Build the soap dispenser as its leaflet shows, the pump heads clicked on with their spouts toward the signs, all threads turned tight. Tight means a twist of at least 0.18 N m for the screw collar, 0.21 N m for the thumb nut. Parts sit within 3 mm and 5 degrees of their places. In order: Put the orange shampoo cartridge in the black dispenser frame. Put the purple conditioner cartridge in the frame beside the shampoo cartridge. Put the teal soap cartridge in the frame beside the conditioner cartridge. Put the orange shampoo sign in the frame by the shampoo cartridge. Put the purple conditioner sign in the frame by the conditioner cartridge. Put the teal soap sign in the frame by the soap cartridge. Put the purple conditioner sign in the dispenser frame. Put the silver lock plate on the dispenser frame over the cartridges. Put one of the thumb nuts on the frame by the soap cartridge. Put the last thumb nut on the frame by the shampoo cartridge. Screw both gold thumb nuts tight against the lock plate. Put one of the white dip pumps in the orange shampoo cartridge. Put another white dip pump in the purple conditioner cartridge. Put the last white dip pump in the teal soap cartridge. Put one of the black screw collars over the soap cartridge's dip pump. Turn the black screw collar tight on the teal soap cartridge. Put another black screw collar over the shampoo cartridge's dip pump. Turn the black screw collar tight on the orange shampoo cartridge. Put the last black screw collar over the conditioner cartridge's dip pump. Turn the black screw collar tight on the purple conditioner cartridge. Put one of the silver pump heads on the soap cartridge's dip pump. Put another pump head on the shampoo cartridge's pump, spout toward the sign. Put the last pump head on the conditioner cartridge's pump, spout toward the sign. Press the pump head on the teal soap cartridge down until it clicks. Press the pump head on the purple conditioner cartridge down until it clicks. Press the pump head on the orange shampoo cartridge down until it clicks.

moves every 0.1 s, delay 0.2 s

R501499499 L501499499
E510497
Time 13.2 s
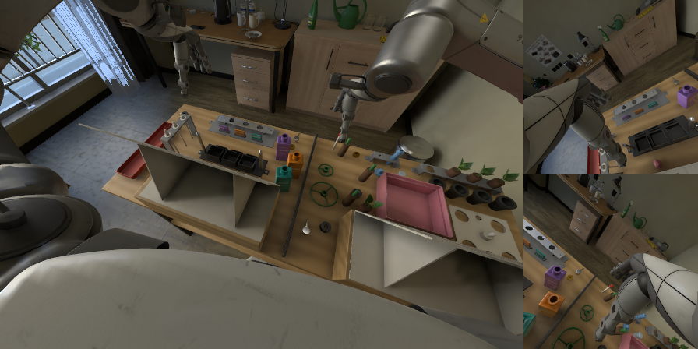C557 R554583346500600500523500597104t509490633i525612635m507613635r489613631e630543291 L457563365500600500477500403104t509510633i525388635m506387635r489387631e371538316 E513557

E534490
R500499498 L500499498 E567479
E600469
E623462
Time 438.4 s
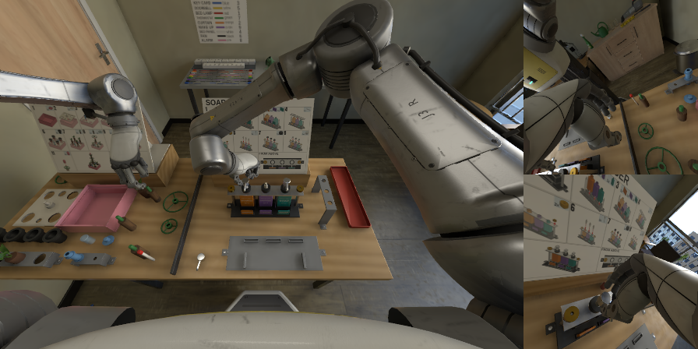C550 R485621345500600504572497569034t514524634i526574635m507574634r489546563e536522329 L408603333500600500480500598041t514478634i526421636m506421635r489457571e368516294 E500550

R484503443498541501500t499494500i500507500m500507500r500498504
R485518445498540500500t500498500
R488533452497535500500t500501500r500500501
R493545466498524500500r500500501
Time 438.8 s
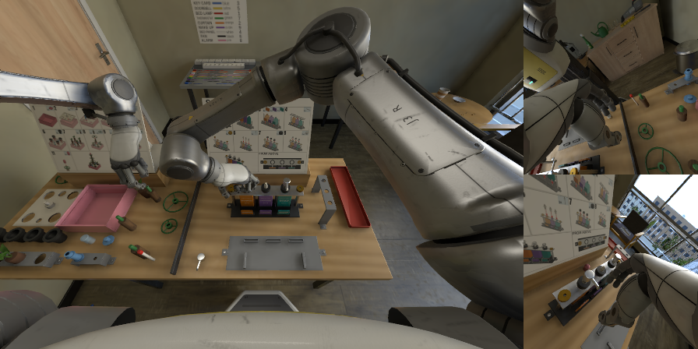C550 R479617326499600503596500527059t512512634i525588635m507587635r489544570e527526328 L408603333500600500480500598041t514478634i526421636m506421635r489457571e368516294 E500550

R497549480499514500500
R499541490499506501500e494538498
R500528495e500532499
R501513498e502519500
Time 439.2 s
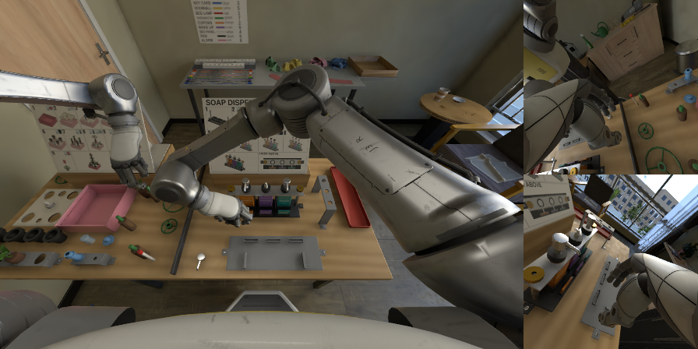C550 R475634312501600501600499490060t512513634i525589635m507588635r489544571e520544327 L408603333500600500480500598041t514478634i526421636m506421635r489457571e369516294 E500550

R501504498
hold
hold
R501499499
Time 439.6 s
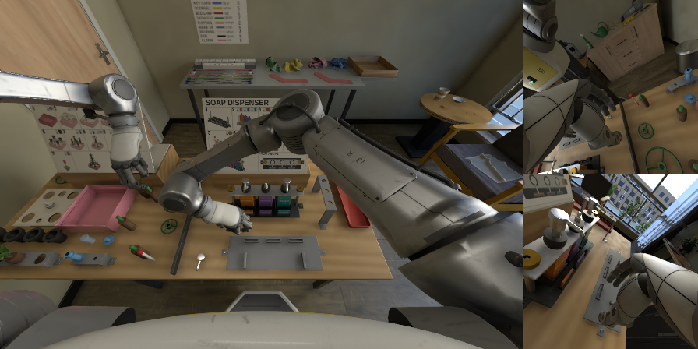C550 R475642311500600500599500489060t512513634i525589635m507588635r489544571e520553326 L408603333500600500480500598041t514478634i526421636m506421635r489457571e368516294 E500550

B495507500
B487520500
B479533500
B474542501
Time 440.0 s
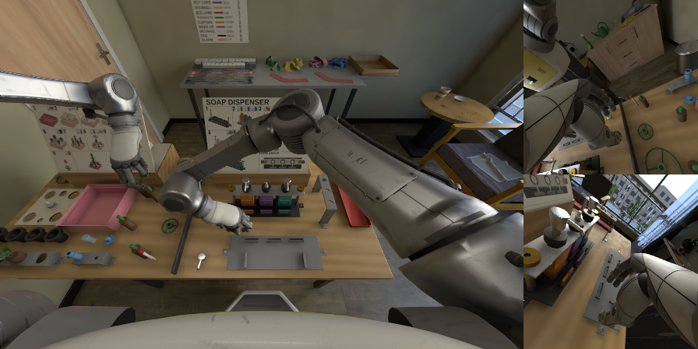C550 R474642310499600500599501489060t512513634i525589635m507588635r489544571e519553326 L407603332500600499480501598041t514478634i526421636m506421635r489457571e368516293 E500550

B471546502
B472545502
B476537501
B483526500
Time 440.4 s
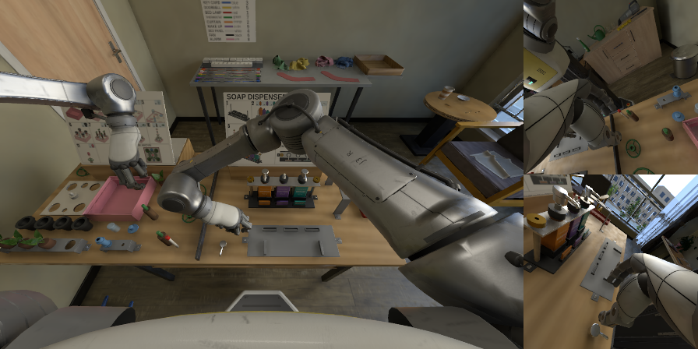C550 R475642311500600500599500489060t512513634i525589635m507588635r489544571e523553328 L408603332501600500480500598041t514478634i526421636m506421635r489457571e371516296 E500550

B492513500
hold
hold
hold
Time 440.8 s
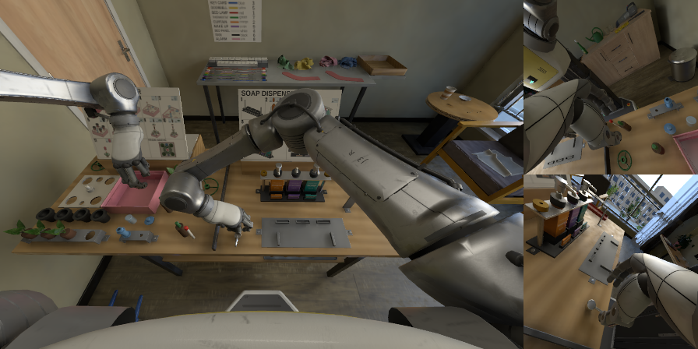C550 R476642312500600500599500489060t512513634i525589635m507588635r489544571e522553328 L409603334500600500480500598041t514478634i526421636m506421635r489457571e371516296 E500550

hold
hold
hold
hold
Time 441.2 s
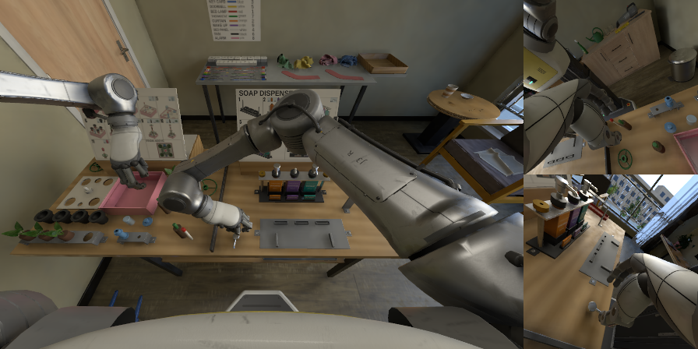C550 R475642311500600500599500489060t512513634i525589635m507588635r489544571e520553326 L408603333500600500480500598041t514478634i526421636m506421635r489457571e368516294 E500550

hold
R502506500t500503500i500497500m500498500e503511500
R501513499t501505500i500495500m500495500e504524499
R501521498e503533497 L500499498
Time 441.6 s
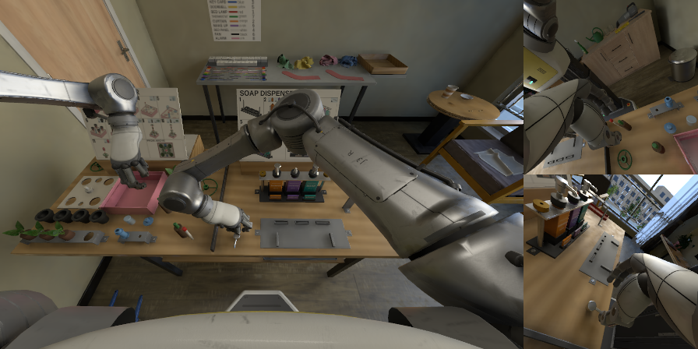C550 R475642311500600500599500489060t512513634i525589635m507588635r489544571e520553326 L408603333500600500480500598041t514478634i526421636m506421635r489457571e368516294 E500550

R501525499t501504500i500495500m500495500e504531496
R501521499t500500501i501500500m501500500e503525496
R502514499t500508500i500496500m500497500r500500499e501520496
R502507499t500500501i500499500m500499500r500499500
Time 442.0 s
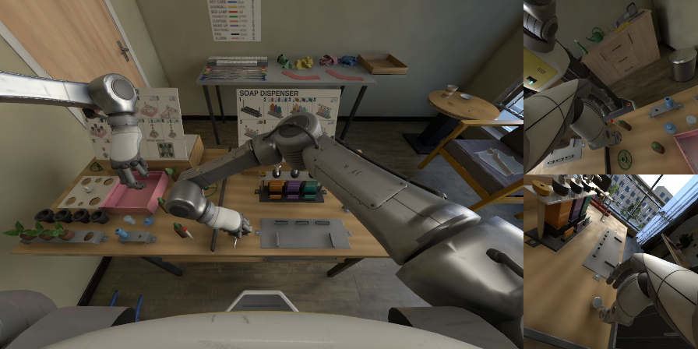C550 R475652311500600500599500489049t513518634i525583635m507583635r489544571e522564326 L408603333500600500480500598041t514478634i526421636m506421635r489457571e368516294 E500550

R501502499t500503499r500499500
Rt500499500r500500501
hold
hold
hold
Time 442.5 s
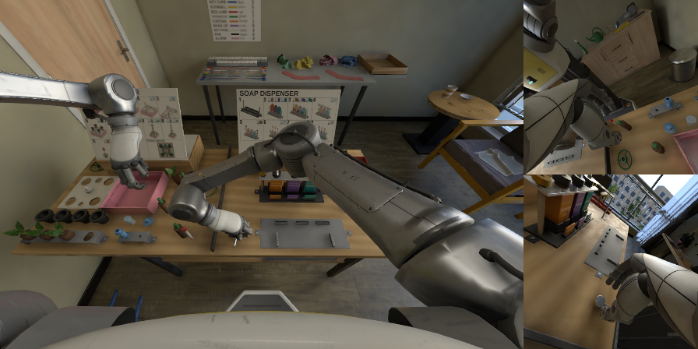C550 R475655311500600500599500489045t514521634i526582635m507581635r489543572e523570325 L408603333500600500480500598041t514478634i526421636m506421635r489457571e368516294 E500550

R500499499
hold
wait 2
R501506498t501504500i500497500m500497500
R501513498t501505500i500496500m500495500e501515496
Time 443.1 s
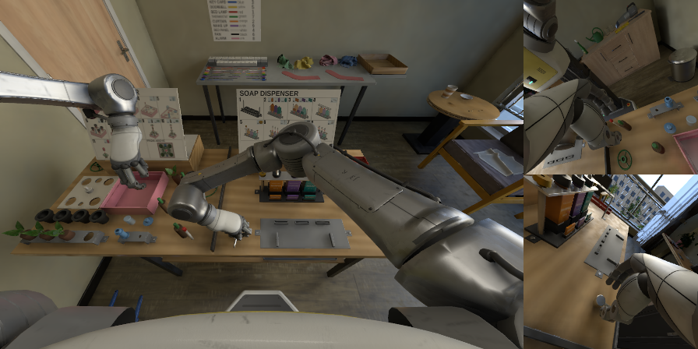C550 R475655311500600500599500489045t514521634i526582635m507581635r489543572e522570325 L408603333500600500480500598041t514478634i526421636m506421635r489457571e368516294 E500550

R500516498t501505500i500496500e502523494
R501516498t501504500i500496500m500495500e500519494
R501515498t501504500i500496500m500495500e499512495
R501513499t501504500i500496500
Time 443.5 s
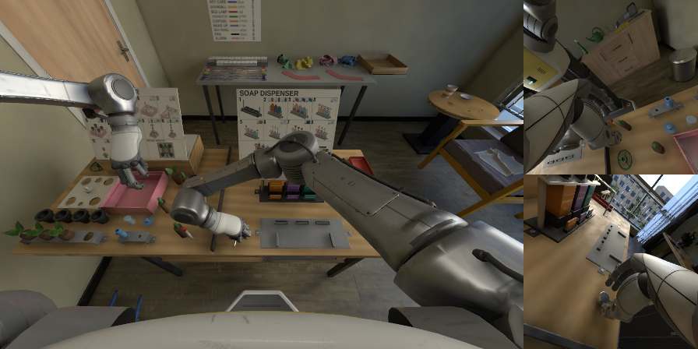C550 R475660310500600500599500489036t514525634i526578635m507577635r489543572e523575323 L408603333500600500480500598041t514478634i526421636m506421635r489457571e368516294 E500550

R501507499t501504500i500496500m500495500
Rt501504500i500496500m500495500
Rt501504500i500496500
Rt501504500i500496500m500495500
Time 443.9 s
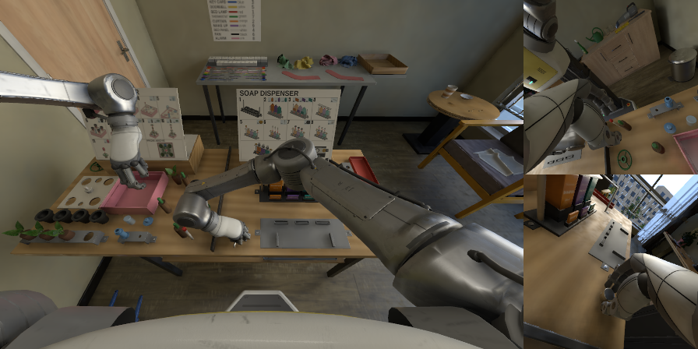C550 R475665310500600500599500489026t515530634i526573635m507571635r489543572e522579322 L408603333500600500480500598041t514478634i526421636m506421635r489457571e368516294 E500550

Rt500501500i500496500m500495500
Rt500499500i500495500m500501500
Rt501510497i499497499m500497498r500500498
Rt502522493i499493497m500493496r500500497
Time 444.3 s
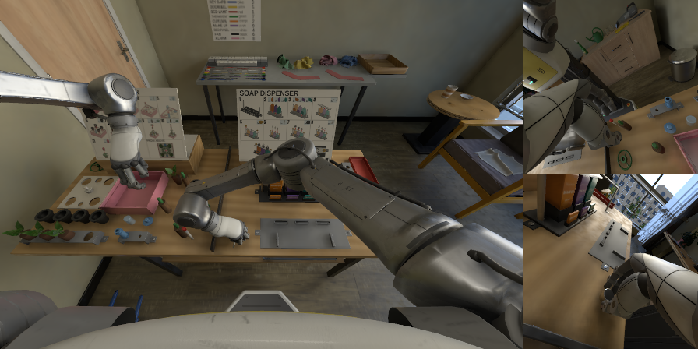C550 R475665310500600500599500489021t515531635i526569635m507567636r489543572e522579322 L408603333500600500480500598041t514478634i526421636m506421635r489457571e368516294 E500550

Rt502522493m500491496r500500497
Rt502518494i499492497r500500497
Rt501517495i498491498r500500497
Rt501517495r500500497
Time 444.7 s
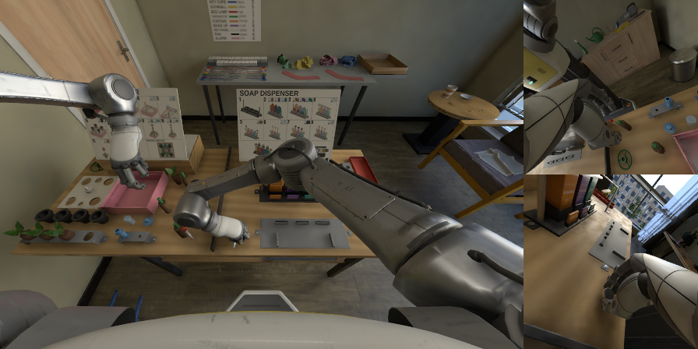C550 R475665310500600500599500489018t516534634i526569635m507567635r489543569e522579322 L408603333500600500480500598041t514478634i526421636m506421635r489457571e368516294 E500550

R501498499t501517495r500500497
R501489499t501517495i499491497r500501497
R502478501t501517495r500501497
R508466506t501517495r500501497
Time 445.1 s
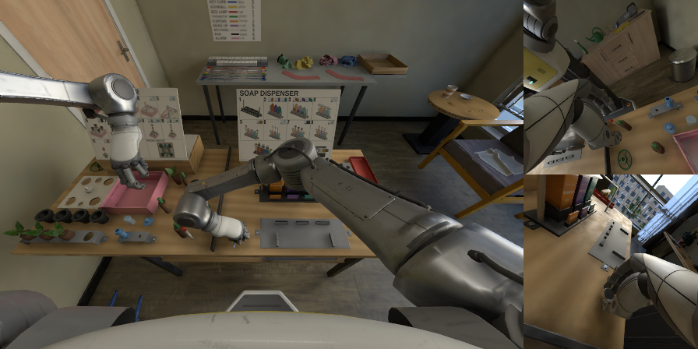C550 R475664310500600500599500489018t516534634i525569636m507567635r489543565e522579322 L408603333500600500480500598041t514478634i526421636m506421635r489457571e368516294 E500550

R517459514500499500500t501518495r500501497e515463516
R526461522t502519494i498491497m499491497e519451518
R532465528500499500500t502522493i498490497m499490496r500501499e524453516
R536467532499499500500t502524491i498488496m499488495r500502499e533461514
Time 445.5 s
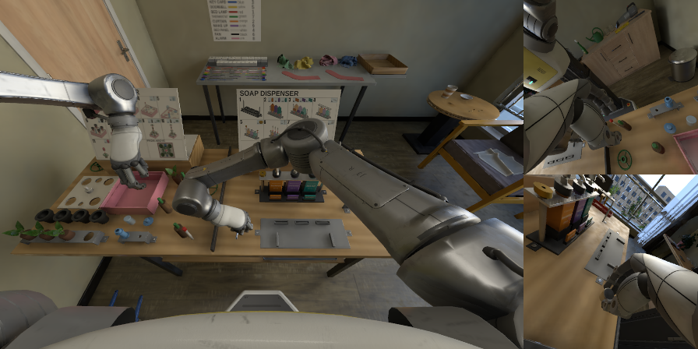C550 R479650315499600500599501490018t516534634i526568635m507567635r489545561e527569327 L408603333500600500480500598041t514478634i526421636m506421635r489457571e369516294 E500550

R537468532499498499500t502525491e535467511
R536470532t502525491i498487496e529461507 Le501502502
R536469532500499499500t502525491e530461504
R535468532500499500500t502525491e532466502
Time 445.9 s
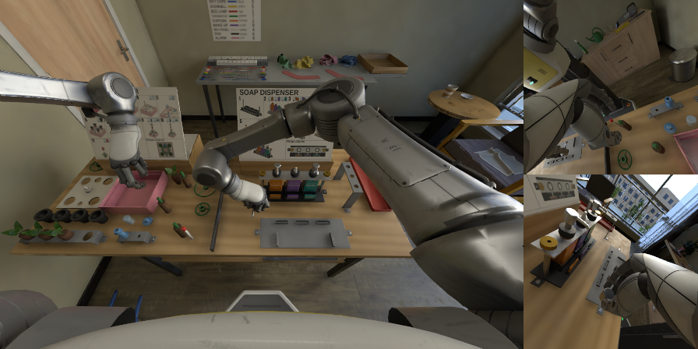C550 R494635328499600500600501492017t516535634i526568635m507567635r489547560e540549333 L408602333500600500480501598041t514478634i526421636m506421635r489457571e368515294 E500550

R536470531500499500500t502522492i498489496m500489495
R536469532500499500500t501520493m500490496
R536470531500498499500t501518494i498490497m500491497
R536469531t501520493m499490496
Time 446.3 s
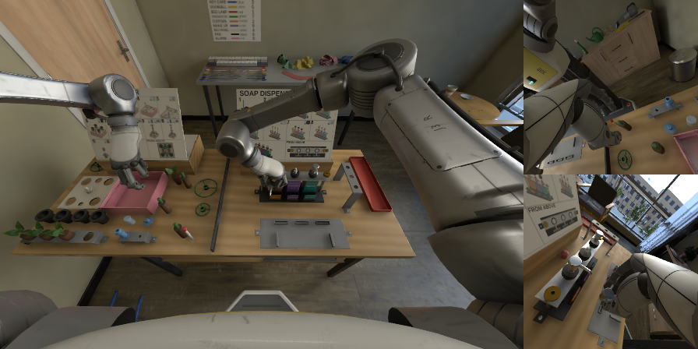C550 R509623342499600500600501494017t516534634i526568635m507567635r489547560e555535334 L408603333500600500480500598041t514478634i526421636m506421635r489457571e368516294 E500550

R536470531501499500500t502521493i498489497
R537478533501499500500t502522492i498488496m499489495
R536490531500498499500t502523491m500488495
R524513520t502525491i498487496
